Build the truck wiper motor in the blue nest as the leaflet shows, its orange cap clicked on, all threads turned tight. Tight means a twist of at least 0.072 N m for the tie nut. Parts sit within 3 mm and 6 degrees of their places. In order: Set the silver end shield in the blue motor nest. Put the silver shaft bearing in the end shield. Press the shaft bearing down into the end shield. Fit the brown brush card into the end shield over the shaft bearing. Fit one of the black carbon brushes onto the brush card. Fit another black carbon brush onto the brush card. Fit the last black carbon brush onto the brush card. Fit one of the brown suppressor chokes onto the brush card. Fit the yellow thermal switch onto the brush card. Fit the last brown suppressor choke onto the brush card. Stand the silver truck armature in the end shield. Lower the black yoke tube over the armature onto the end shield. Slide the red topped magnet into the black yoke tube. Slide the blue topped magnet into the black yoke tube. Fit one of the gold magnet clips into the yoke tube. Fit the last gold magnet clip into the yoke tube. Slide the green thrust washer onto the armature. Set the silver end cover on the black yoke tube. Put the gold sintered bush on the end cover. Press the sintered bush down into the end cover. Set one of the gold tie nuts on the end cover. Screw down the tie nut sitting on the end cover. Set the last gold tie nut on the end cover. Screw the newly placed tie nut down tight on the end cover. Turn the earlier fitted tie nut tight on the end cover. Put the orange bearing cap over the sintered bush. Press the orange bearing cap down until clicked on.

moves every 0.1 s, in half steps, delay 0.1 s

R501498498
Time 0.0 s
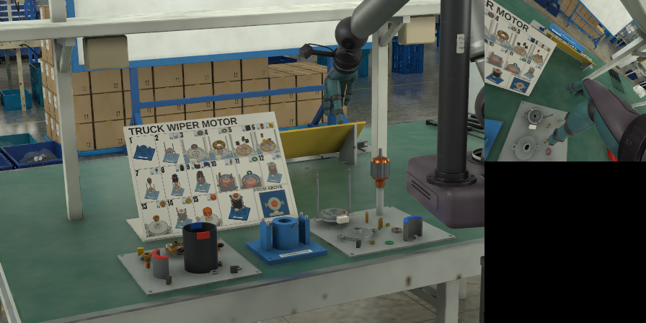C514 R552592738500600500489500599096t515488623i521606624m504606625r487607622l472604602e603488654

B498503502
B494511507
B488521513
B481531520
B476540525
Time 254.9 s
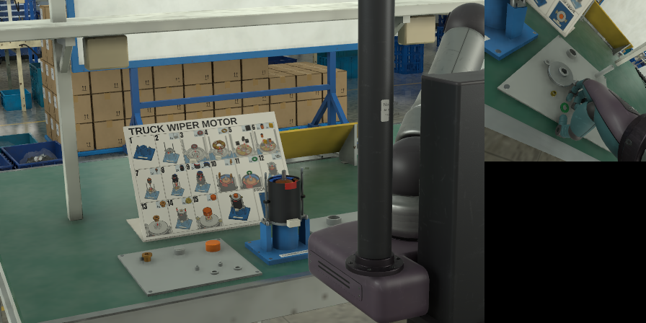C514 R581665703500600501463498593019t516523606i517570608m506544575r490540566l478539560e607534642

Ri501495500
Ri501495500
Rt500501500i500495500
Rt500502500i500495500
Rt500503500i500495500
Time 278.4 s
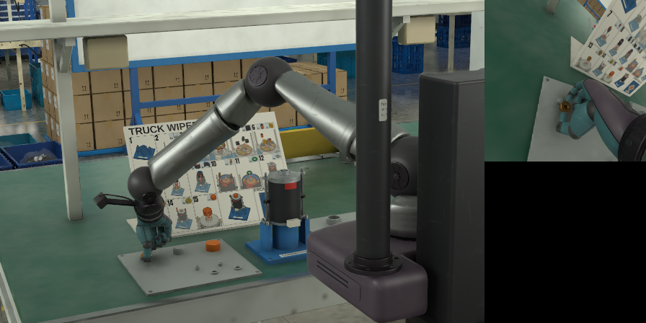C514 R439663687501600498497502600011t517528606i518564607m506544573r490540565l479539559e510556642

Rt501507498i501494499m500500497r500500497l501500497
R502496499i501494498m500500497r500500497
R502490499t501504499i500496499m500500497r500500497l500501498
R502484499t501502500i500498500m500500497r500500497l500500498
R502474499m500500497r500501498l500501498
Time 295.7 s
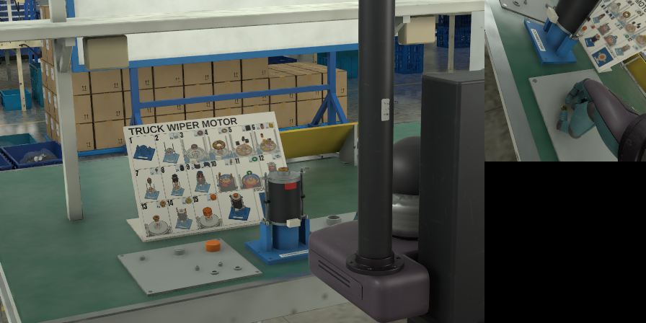C514 R570665704499600501413498549006t518532607i518563608m506543574r490540566l479539559e643575629

Ri501495500
Rt500502500i500495500
Rt500503500i500495500
Rt500502500i500497500
Rt500501498i500498498m500500499
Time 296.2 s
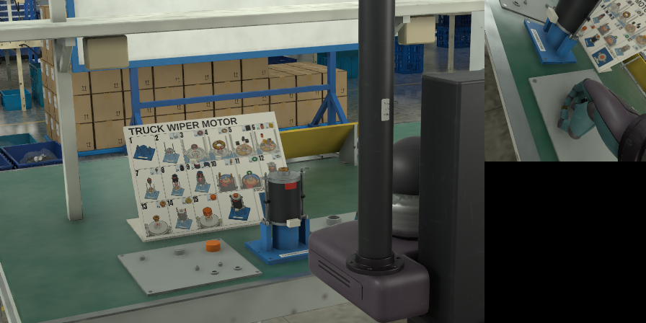C514 R570665704499600501413498549001t517534607i518556609m506543574r490540566l479539559e643575629

R499502498t501503497i501496497m500500497r500500497l500500497
Rl501500497
Rt500504498i501495498m500500497r500500497
Rm500500497r500500497l501501498
Rm500500497l500500498
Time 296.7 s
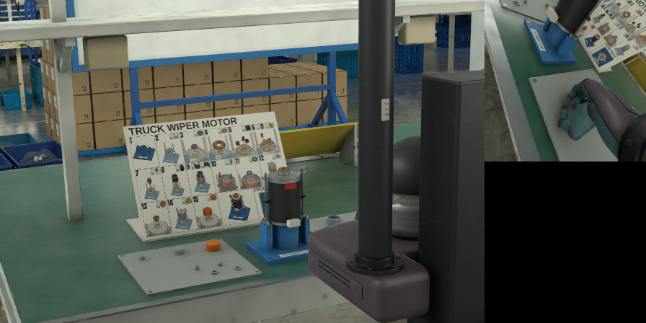C514 R570665704499600501413498549001t518534606i519556608m507543570r490540563l479539556e643575629

Rm500500497r500500497l500500498
Rm500500497l500500498
hold
Rm500501498r500501498l500501499
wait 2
R499494496m500500499r499501499l500501499
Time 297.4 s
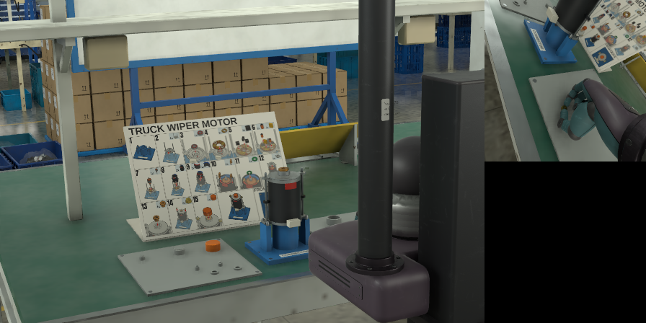C514 R570665704499600501413498549002t518534607i519556608m507544565r490541558l479540553e643575629

R499488496
R498478499
R498470499
R499466498
R499468498
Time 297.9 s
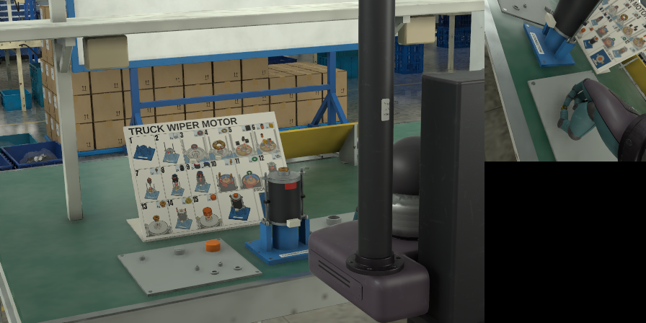C514 R570661704499600501413499549002t518534607i519556608m507544564r490542557l478541552e643573628

R499478498
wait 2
R499498498
hold
R499494498
R496476499
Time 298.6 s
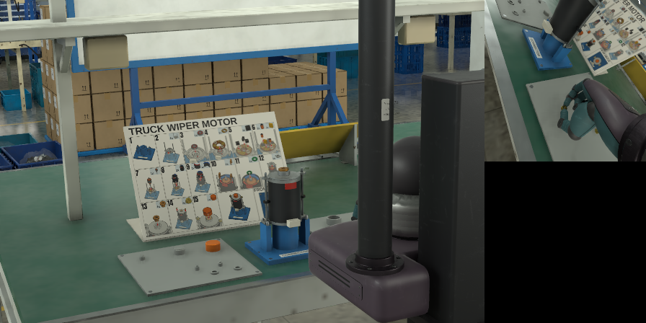C514 R570658704499600501413498549002t518534607i519556608m507544564r490542557l478541552e643570627

R489452499500498500500
R473426499500494500500e491466498
R454408500500490500500e485458504
R436398501500488500500e477454514
R423398500500486500500
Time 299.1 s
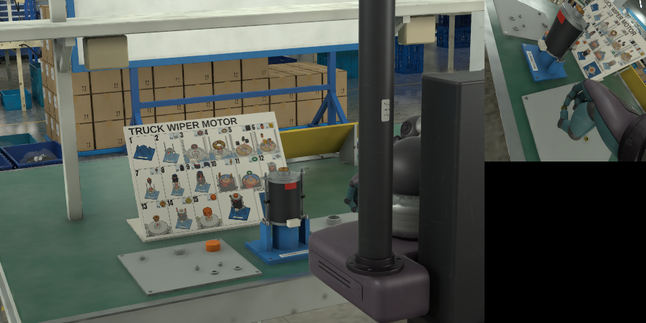C514 R565644704499600501411498546002t518534607i519556608m507544564r490542557l478541552e642565627

R417400499500484500500
R413404501500484500500
R409408502501482502500
R407414502501482502500
R409426502500482500500e452482546
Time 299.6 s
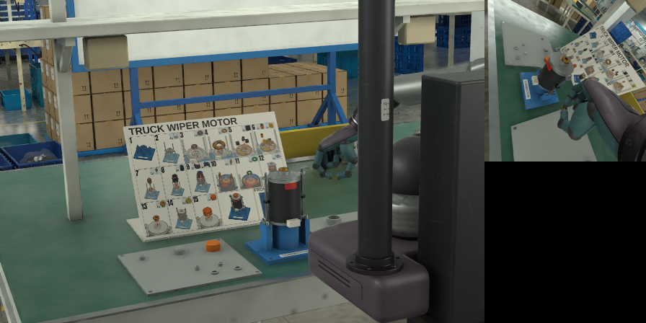C514 R546622704498600501406498534002t518534607i519556608m507544564r490542557l478541552e633554633

R418440501500484500500
R432466500500486500500
R446488500501490502500
R467510499500494500500
R485522500
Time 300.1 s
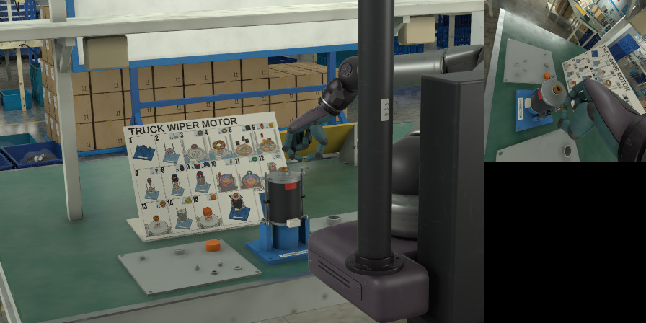C514 R529613705498600501403498524002t518534607i519556608m507544564r490542557l478541552e624551642

R496520499500498500500
hold
hold
R501500498
hold
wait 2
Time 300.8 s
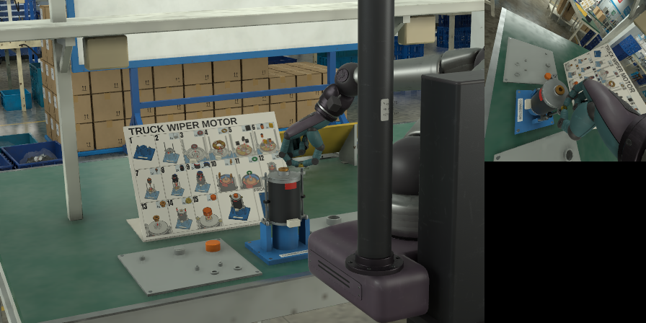C514 R528617705498600500403498523002t518534607i519556608m507544564r490542557l478541552e623553644

hold
R502502499501500502500
R504506499501500504500
R504510499
R502508499501500504500
R499508498
hold
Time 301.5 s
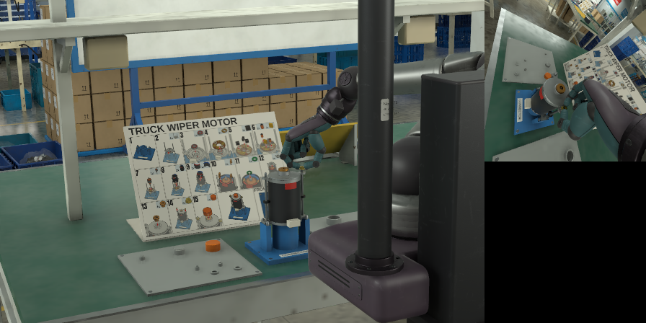C514 R529618705496600501403496523002t518534607i519556608m507544564r490542557l478541552e624554644

R499502498
R499502498
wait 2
R501502498499536498500
R501502498499572498500
R501502496499592498500
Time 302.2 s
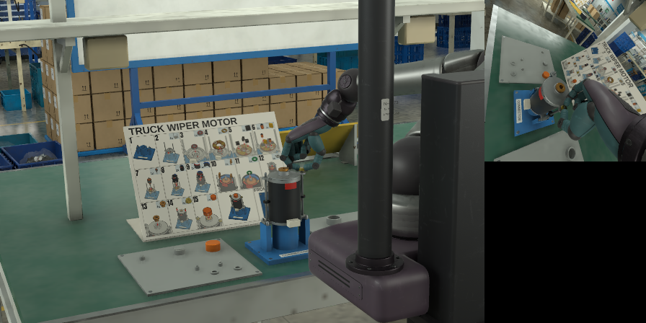C514 R529619706496600501406496534001t518534606i519556608m507544564r490542557l478541552e624553643

R501502496500592500500
R501502496500586500500
R501500496502578499500e317366435
R501500496502574499500e320402441
R501500496502570499500e339434448
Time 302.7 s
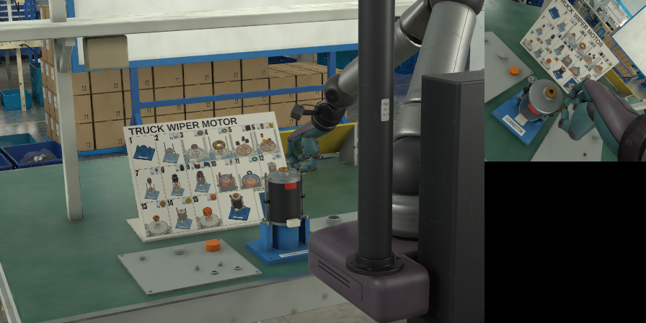C514 R529619705498600502447497585001t516534606i519556608m507544564r490542557l478541552e596517629

R501498496502570499500e367458459
R501498496502570499500
R501498496502578499500t502503499r500501500
R501498496502590499500
R501498496502600499500
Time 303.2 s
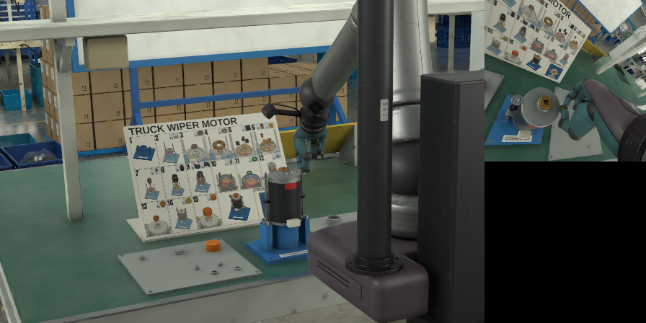C514 R530619705500600503501497600001t517534606i519556608m507544564r490542557l478541552e568508621

R500498494501602498500e449522534
R498498494499578498500t500501500i500498499
R498498494499544498500t500499500i500501500
Rt500497500i500503500
Rt500495500i500504499
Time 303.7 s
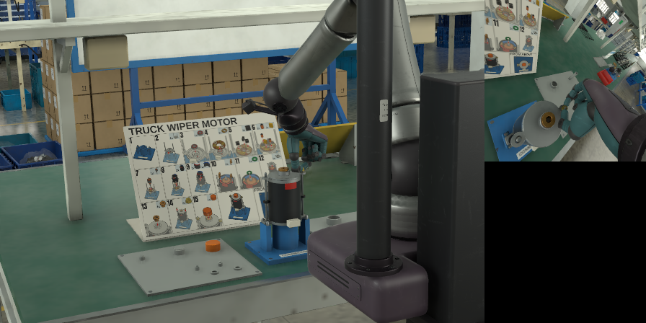C514 R530619704502600504556496583002t517533606i518557609m507544564r490542557l478541552e559511625

R501500498t500497500i500504499
Rt500499500
Rt500501500i499503500m500499504r500500502l500499502
Rm500500506l501497503
R502498499t501501500m500500506r500498506l501498504
R502496499m500500505l501498503
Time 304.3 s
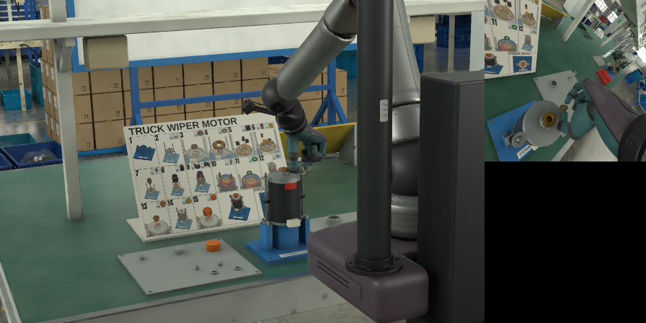C514 R530619704503600503556496583008t517530606i518563608m507544568r490542559l478540554e558511626

R502494499498470501500m500500504r500499504l500500502
R502494499497428503500r500500502l500500502
R501494498497402503500r500500502
R501494498499398502500l500500502
R499496498500404500500r500500501
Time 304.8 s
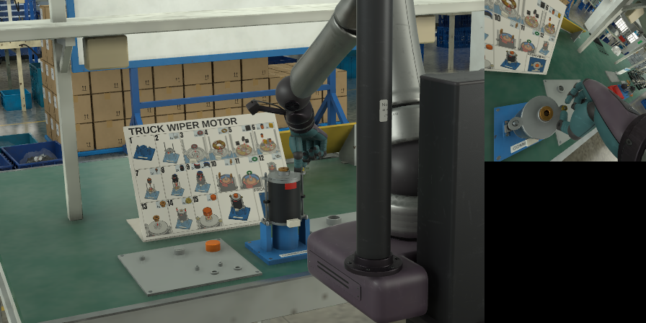C514 R530618704501600502526498597008t518531606i518563608m507544574r490540565l478539558e563509622

R502500499500412500500e589508514
R502500501500420500500
R502500501501424502500
R501498502501422502500
R501496502501416502500
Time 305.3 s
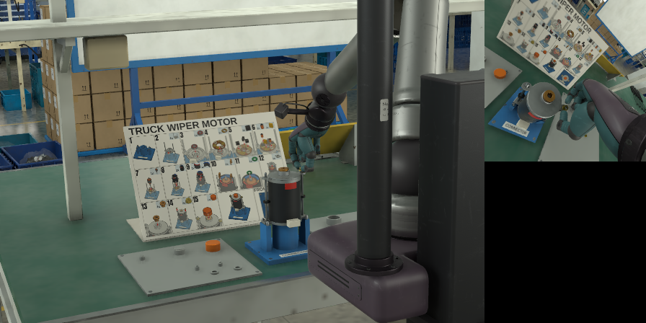C514 R529619704501600501459499591008t518531606i518563608m507544574r490540566l478539559e584511625

R501494502501410504500e697664571
R501492502501402504500
R501494502501398504500
R500498500501414502500
R499500498501448502500
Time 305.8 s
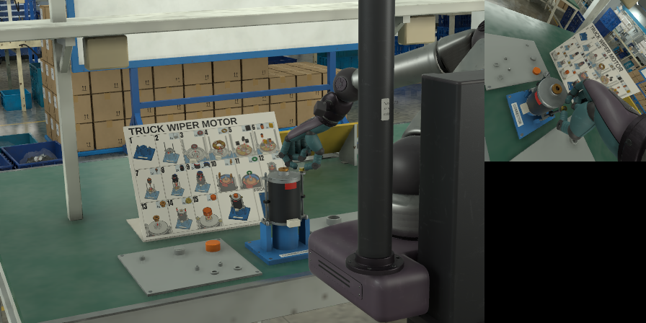C514 R529618705499600501410499544008t518531606i518563608m507544574r490540566l478539559e621545640

R499500496500476500500
hold
hold
hold
R499500496t500505500i501495500
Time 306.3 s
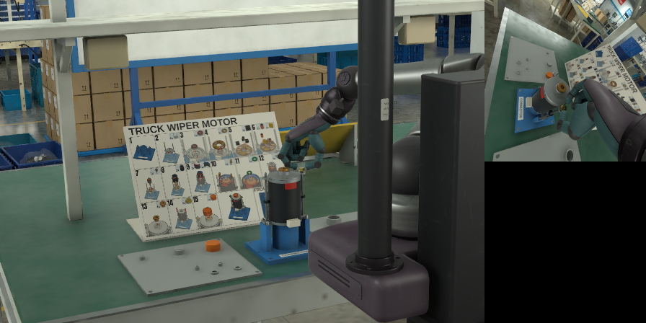C514 R529618705498600501402498521008t518531606i518563608m507544574r490540566l478539559e624555645

R499502496
Ri501495500
R501502498500506500500t500498500i500499500
R501502498500536500500t500501498i500497498m500500499r500500499l501501499
R501502498500570500500e471396454
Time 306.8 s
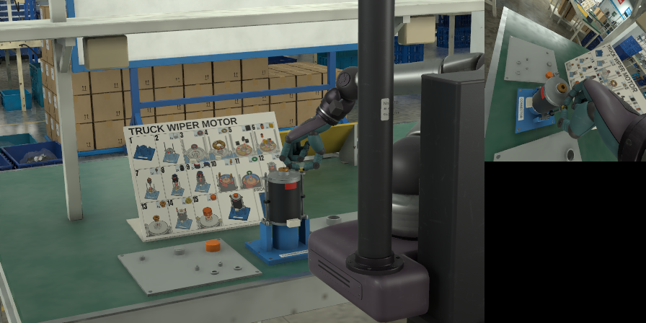C514 R529619705498600500403498523002t518534606i519558608m507544574r490540566l478539559e624555645

R501500496500592500500t501504498i501496498m500500498r500500498l501501498
R501500496500596500500i501495498m500500498r500500498
R503500495500590500500t500502499i500497499
R503502495502582499500t500502500i500497500
R503500495502576499500t501503499i500496499e322396440
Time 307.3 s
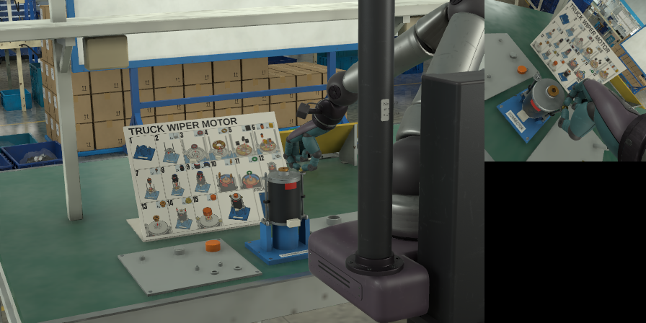C514 R529619705499600501438499579000t517535605i519557606m507544571r490540563l479540557e606524633

R503498495502574499500t502504499r500500499e344432451
R503498495500574500500i501495499m500500499l500500499
R503498495502574499500
R503498495502584499500t501506498i501493497
R503500495502594499500t501507497i501492496r500501499
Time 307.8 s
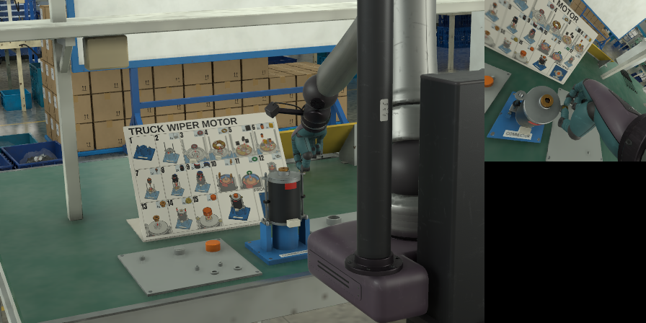C514 R529619705500600501491499600000t518536605i519557607m507544570r490540563l479540556e573509622

R503500495501602498500m500500499
R502500493501600498500t500506498i501493497r500500499
R500498494499570498500t500502499i500498499r500499500
R501498496499528498500t500499500i500501500m500500501
R503496497500466500500t500496501i500503500r500500501
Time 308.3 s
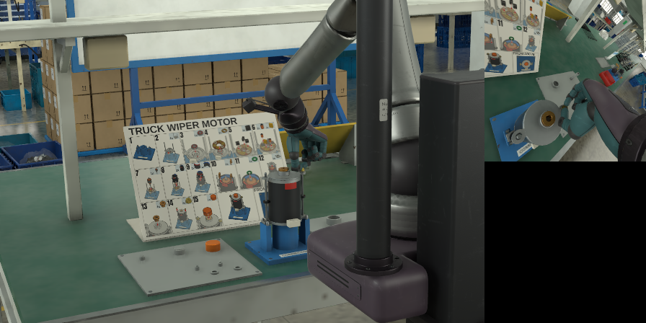C514 R529619704501600502555498584000t518536606i518558608m507544569r490540562l479540556e560511625

R504496499500418500500t500495501
R504496499500396500500t500498500i500502500
R502496499500392500500i500502500m500500501r500500501l500500501e568490482
R500498500500400500500t500499500m500500503r500500502l500500502
R501498502501410502500
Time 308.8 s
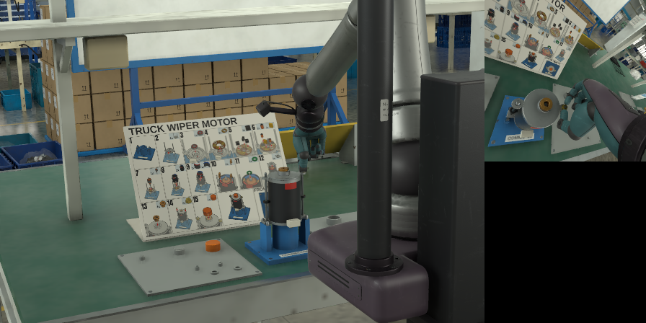C514 R530619704501600501496499600005t518533606i518561608m507544571r490540563l479540557e567508620

R501500502501420502500m499500502r500500502l500500502
R501498504501422502500e667568550
R501496502501418502500
R501492502501412504500m500500501r500500501l501499501e703648568
R501492502501406504500e678678570
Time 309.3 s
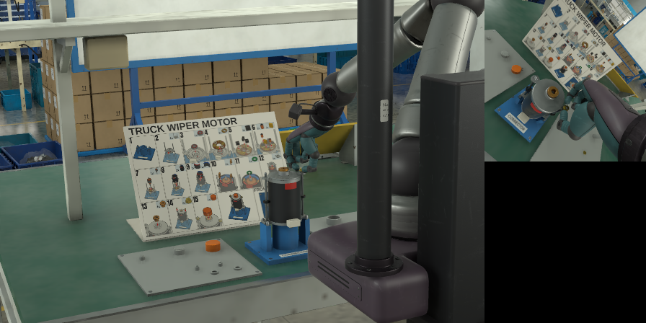C514 R529619704501600500437500578006t518532606i518562608m506544574r490540566l478540559e597518629

R501494504501400504500e634694574
R501498502501402504500t500505500i500495500
R500500500501432502500
R499502496
R498502494i500498500
